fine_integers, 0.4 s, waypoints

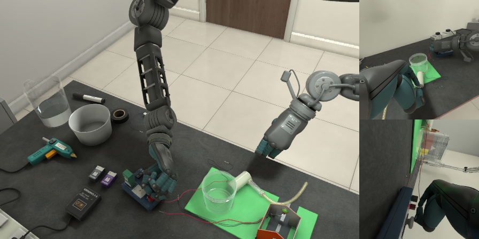R 618 -146 50, 92 -10 -37, 17 97 15, 0, tips 18 39 105, 19 55 107, 7 44 69, -10 41 62. L 357 47 88, -1 -37 -93, -100 5 -1, 2, tips 18 -34 106, 18 -59 108, 6 -43 74, -10 -40 66. Base. Camera 902 185 740, -57 -42 -70, -53 84 -7
61788,-14577,4966,2632,19299,341,0,1750,3872,10518,1886,5475,10688,659,4356,6909,-990,4145,6224,35672,4726,8849,19627,-20645,3917,203,1755,-3438,10608,1814,-5938,10792,637,-4345,7424,-999,-4033,6633,0,0,0

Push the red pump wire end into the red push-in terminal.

62350,-14670,5955,2657,19297,349,71,1783,3588,10587,1826,5969,10786,658,4334,7229,-988,4012,6626,35734,4732,8872,19629,-20648,3925,206,1687,-3423,10654,1792,-5957,10800,632,-4344,7433,-996,-4034,6583,0,2,0
